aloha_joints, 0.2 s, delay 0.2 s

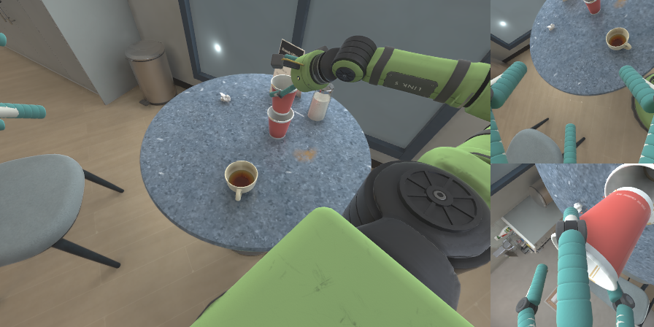R joints 87 107 -92 121 -116 38 -57, 463 -490 941, 78 -8 -62, -61 7 -79, 78. L joints 80 30 -36 111 -84 87 4, 442 6 1147, 21 -75 -63, -96 -27 0, 102. Torso joints 645. Camera 106 -48 1305, 45 -39 -80, -66 -76 0
[1.393, 0.529, -0.627, 1.936, -1.474, 1.527, 0.074, 1.00, 1.522, 1.875, -1.606, 2.110, -2.032, 0.660, -1.002, 0.76, 0.645]

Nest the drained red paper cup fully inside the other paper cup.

[1.394, 0.529, -0.627, 1.935, -1.474, 1.527, 0.074, 1.00, 1.503, 1.859, -1.739, 2.101, -2.244, 0.542, -0.853, 0.75, 0.644]
